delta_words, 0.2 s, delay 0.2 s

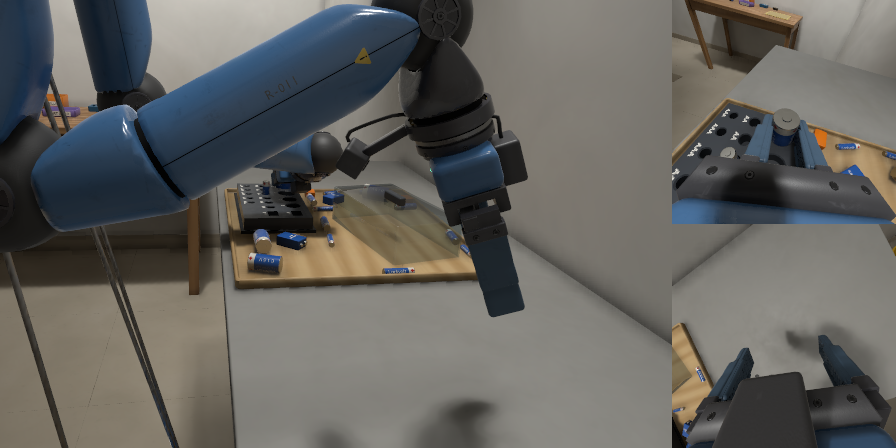R 152 183 446, 41 91 8, -7 12 -99, 94. L -90 286 1124, -35 43 83, 92 0 39, 32. Base. Camera 1121, 2 32 95, 100 -7 0

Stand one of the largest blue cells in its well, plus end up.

R right 0 L right 0 open 20 B500500500
